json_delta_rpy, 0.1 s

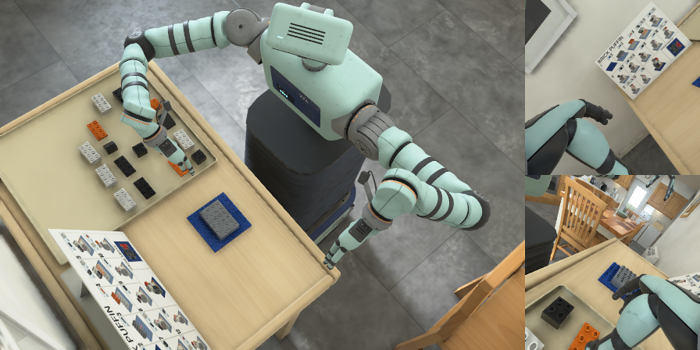R 453 -98 921, -23 4 -97, 6 100 2, 45, tips 13 0 104, 13 80 105, 5 36 63. L 399 395 1148, 0 0 -100, -100 0 0, 81, tips 13 10 103, 18 -89 104, 3 -90 105. Base. Camera 876 514 2324, -36 -28 -89, -72 69 7

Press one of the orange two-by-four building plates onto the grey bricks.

{"right": {"position": {"x": -0.4, "y": -7.2, "z": -6.5}, "rotation": {"roll": -0.3, "pitch": 0.1, "yaw": 0.0}, "grip": 0.60}, "left": {"position": {"x": -0.2, "y": -0.3, "z": 0.2}}}
